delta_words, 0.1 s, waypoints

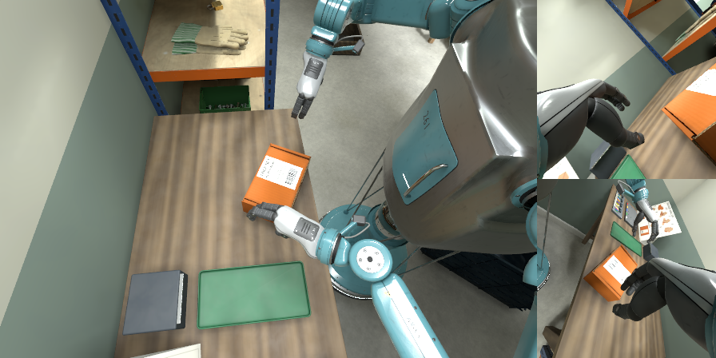R 103 492 501, -11 99 12, -36 7 -93, 30, tips 15 24 124, 21 69 125, 4 69 125. L 12 533 188, -53 81 26, 73 58 -36, 60, tips 15 -10 124, 21 -84 125, 4 -84 125. Base. Camera 684, 2 87 49, 100 -2 0

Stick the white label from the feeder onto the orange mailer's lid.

done
